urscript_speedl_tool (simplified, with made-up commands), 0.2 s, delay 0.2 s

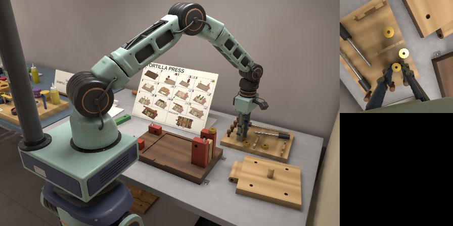R 305 605 986, 0 100 0, -63 1 -78, 28. Base. Camera 1500, 0 45 89, 100 0 0

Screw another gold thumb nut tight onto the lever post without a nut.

speedl(in_tool([0.004, 0.031, -0.104, 0.00, 0.00, 0.00]), a=5)
rq_move(255)
set_base([0.000, 0.000, 0.00])
